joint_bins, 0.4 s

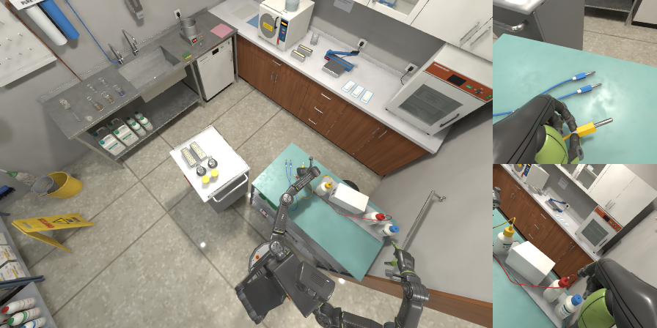R joints 137 37 -83 76 -75 82 -160, 486 -137 419, 22 12 -97, 84 47 25, 71, tips 15 -12 123, 15 104 124, 7 43 74, -10 40 66, -21 39 60. L joints 97 41 -92 39 66 -93 148, 626 536 56, 56 9 -83, 69 -61 40, 0, tips 17 -38 106, 20 -54 108, 6 -45 63, -10 -43 56, -22 -41 51. Torso joints 293. Base. Camera -116 341 1513, 24 32 -91, 81 -59 1

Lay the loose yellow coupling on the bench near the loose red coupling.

128 128 128 128 128 128 128 189 128 128 128 128 128 128 128 128 128 128 128 128 128 128 128 124 124 129 118 128 133 124 0 127 132 131 127 124 131 128 128 128 128 128 128 128 128 128 128 128 128 128
